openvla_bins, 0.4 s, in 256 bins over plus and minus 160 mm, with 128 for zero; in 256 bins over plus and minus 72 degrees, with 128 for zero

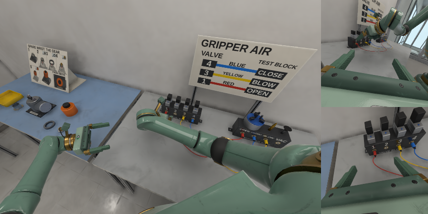R 1 42 691, 26 -4 97, 94 25 -24, 108. L -241 126 575, 96 -15 24, 28 70 -66, 110. Base. Camera 653, 0 -69 -72

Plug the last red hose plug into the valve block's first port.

112 144 86 128 128 128 255 128 128 128 128 128 128 255 128 128 128
